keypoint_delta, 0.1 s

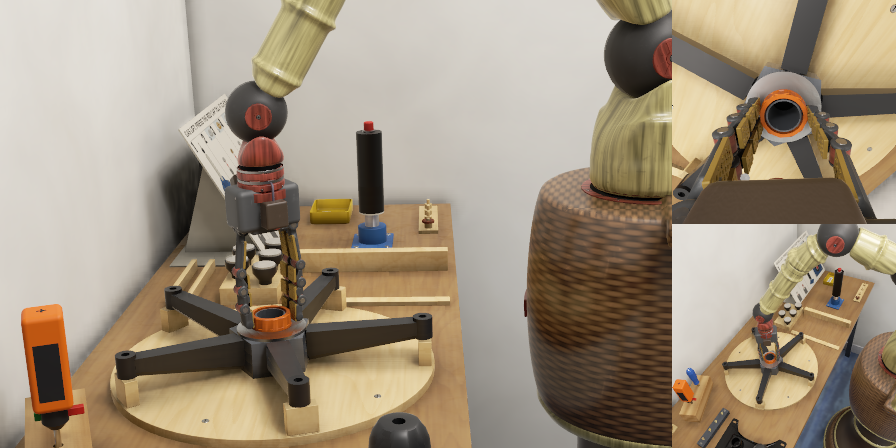R -115 490 1283, 0 100 0, -87 0 -49, 55. Base. Camera 582, -1 28 96, 100 4 0

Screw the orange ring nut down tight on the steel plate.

R500500499500500464501500538 B500500500
